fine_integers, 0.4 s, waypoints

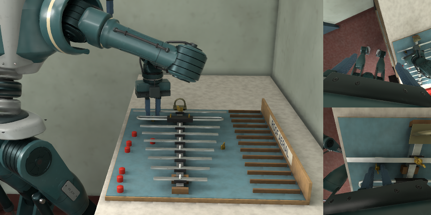R 328 -268 34, 0 0 -100, 72 -69 0, 20. L 352 -10 337, 0 0 -100, 0 -100 0, 110. Base. Camera -775 -1076 564, 77 54 -34, 57 -82 0
32832,-26779,3402,-28871,-12377,30,2026,35219,-985,33658,31410,5,-3,11000,0,0,0

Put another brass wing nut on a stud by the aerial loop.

32832,-26779,2802,-28869,-12382,3,2026,35212,-987,33658,31408,6,-8,11000,3,2,3
